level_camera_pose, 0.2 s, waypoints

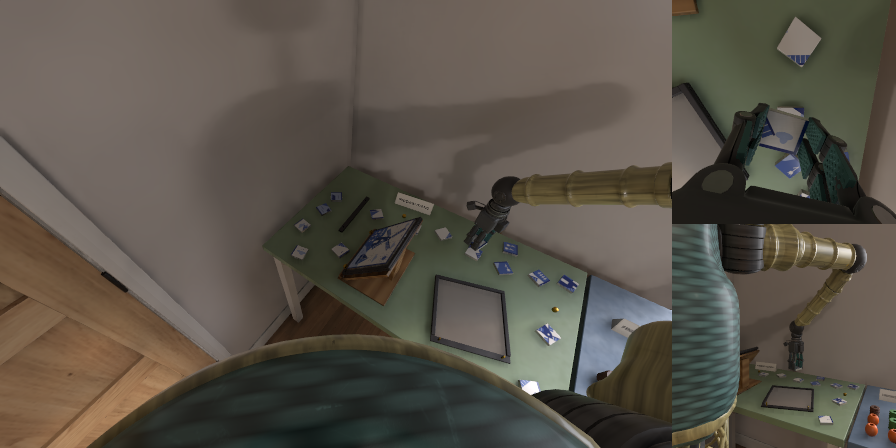R 497 787 582, 1 100 0, 83 -1 56, 49. Camera 883, 0 77 64, 100 0 0
R624697395501600500583499556049

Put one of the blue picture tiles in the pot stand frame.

R620697390501600500560500580044
